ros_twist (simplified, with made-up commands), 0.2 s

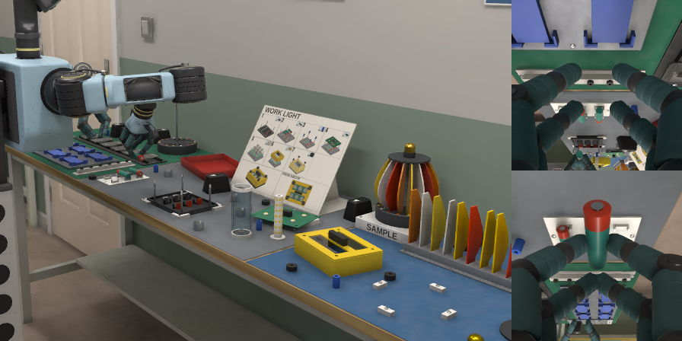R 373 21 114, 0 41 -91, -100 -1 0, 10, tips 18 -12 130, 19 14 131, -19 4 128, -19 -5 128. L 417 351 105, 0 -43 -90, 100 -1 0, 23, tips 19 20 131, 19 -20 131, -19 -20 131, -19 20 131. Base. Camera -659 -1759 604, 63 73 -26, 76 -65 2

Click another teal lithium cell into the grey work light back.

right_twist: {linear: {x: 0.001, y: -0.009, z: 0.000}, angular: {x: 0.00, y: 0.00, z: 0.00}}
right_gripper: {position: 0.000}
right_thumb: {thumb_x: 0.000, thumb_y: 0.000, thumb_z: 0.000}
right_index: {index_x: 0.000, index_y: 0.000, index_z: 0.000}
right_middle: {middle_x: 0.000, middle_y: 0.000, middle_z: 0.000}
right_ring: {ring_x: 0.000, ring_y: 0.000, ring_z: 0.000}
left_twist: {linear: {x: 0.001, y: -0.009, z: 0.003}, angular: {x: 0.00, y: 0.00, z: 0.00}}
left_gripper: {position: 0.024}
left_thumb: {thumb_x: 0.000, thumb_y: 0.000, thumb_z: 0.000}
left_index: {index_x: 0.000, index_y: 0.000, index_z: 0.000}
left_middle: {middle_x: 0.000, middle_y: 0.000, middle_z: 0.000}
left_ring: {ring_x: 0.000, ring_y: 0.000, ring_z: 0.000}
cmd_vel: {linear: {x: 0.005, y: -0.177}, angular: {z: 0.00}}
